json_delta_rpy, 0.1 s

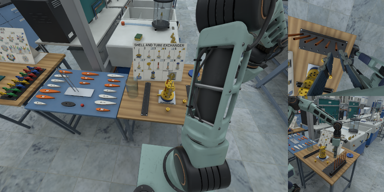R 419 -249 230, 0 1 -100, -86 -51 0, 22. Base. Camera -8 143 704, 58 7 -81, 12 -99 0

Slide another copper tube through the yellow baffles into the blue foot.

{}
